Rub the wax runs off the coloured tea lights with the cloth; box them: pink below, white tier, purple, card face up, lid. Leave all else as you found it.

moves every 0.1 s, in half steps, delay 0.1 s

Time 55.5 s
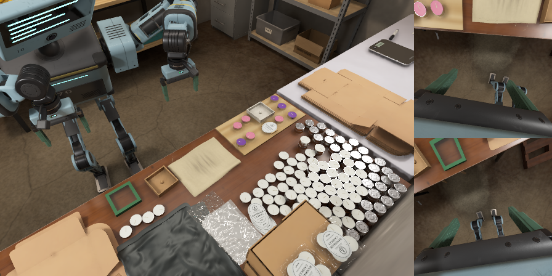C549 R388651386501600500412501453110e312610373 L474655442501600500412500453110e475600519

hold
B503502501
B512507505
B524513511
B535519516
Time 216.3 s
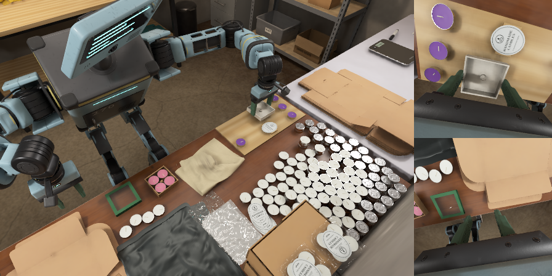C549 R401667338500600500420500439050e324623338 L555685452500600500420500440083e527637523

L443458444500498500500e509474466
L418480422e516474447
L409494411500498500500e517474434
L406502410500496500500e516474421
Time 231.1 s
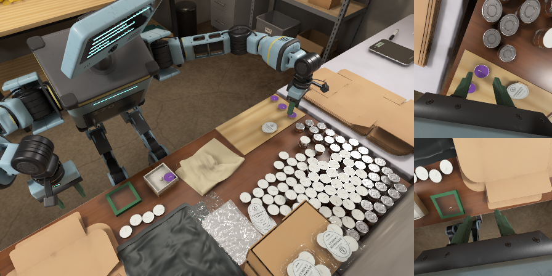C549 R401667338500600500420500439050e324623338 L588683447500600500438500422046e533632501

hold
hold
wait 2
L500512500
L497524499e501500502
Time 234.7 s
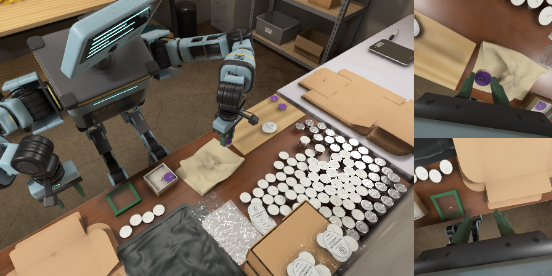C549 R401666338500600500420500439050e324623338 L513674398500600500439500421036e530622475

L391500429
L391498429
L391500429e449488407
L393500429e438484407
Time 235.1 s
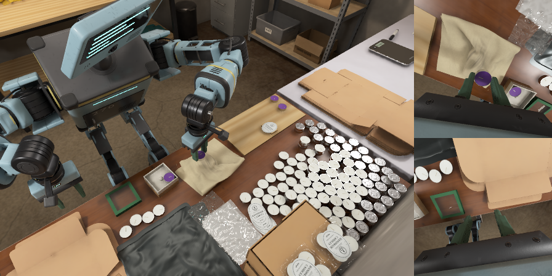C549 R401667338500600500420500439050e324623338 L489674382500600500439500421036e523620454

L395500430
L400502434
L416508447
L436512458e452506453
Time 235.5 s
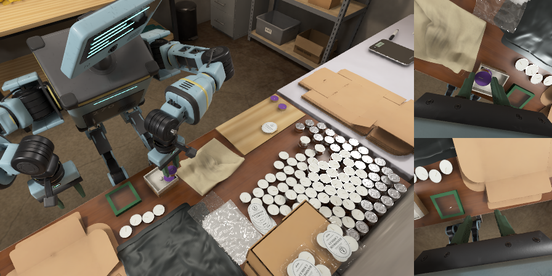C549 R401667338500600500420500439050e324623338 L467675367500600500439500421036e508618434

L458520473e467508469
L473524483e481510482
L488518492
hold
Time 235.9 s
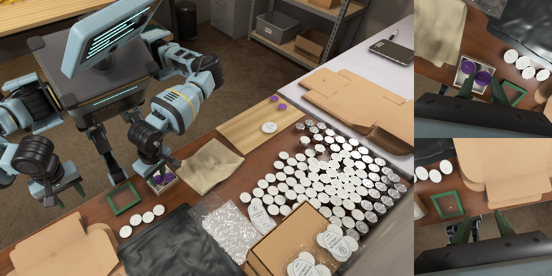C549 R401666338500600500420500439050e324623338 L458679362500600500439500421036e500620426

hold
hold
L502508499
L504516500
L504520500
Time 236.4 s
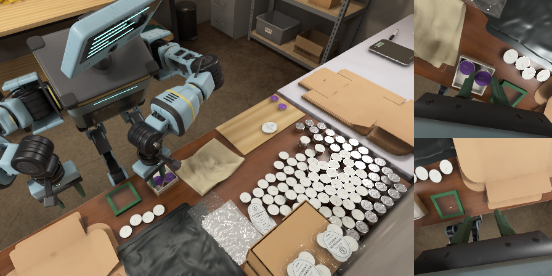C549 R401667338500600500420500439050e324623338 L458680361500600500439500421036e500621426

L502518499
hold
L500506500500500500510
L500502500500502500507
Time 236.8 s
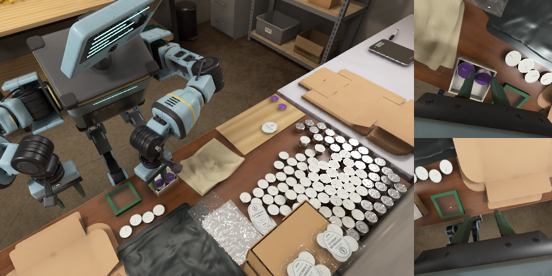C549 R401667338500600500420500439050e324623338 L459683361500600500439500421036e500623426

hold
L499500498500500500500
hold
L500500500
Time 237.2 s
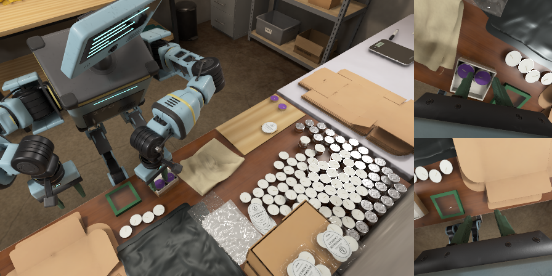C549 R401667338500600500420500439050e324623338 L459684361500600500438500422043e500623426

hold
hold
L501482502
L507466506500500500503
L529468522
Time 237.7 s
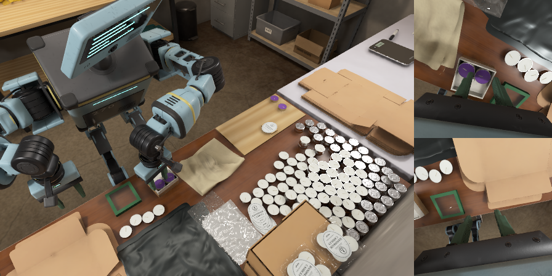C549 R401667338500600500420500439050e324623338 L459681361500600500438500422043e500622426

L556480543500498500500e546482546
L579490562e565484570
L590498572500498500500e573496584
L597500578e570500592
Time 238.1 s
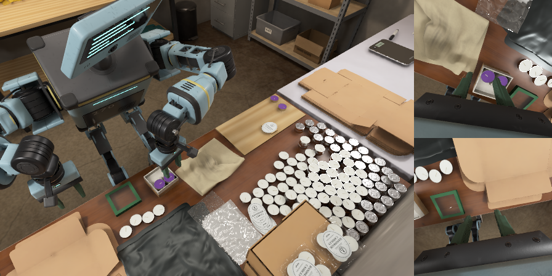C549 R401667338500600500420500439050e324623338 L472677372500600499439499421046e510618436

L598500580502498499500
L600500579502496499500
L600500581
L600500581502498499500e539508605
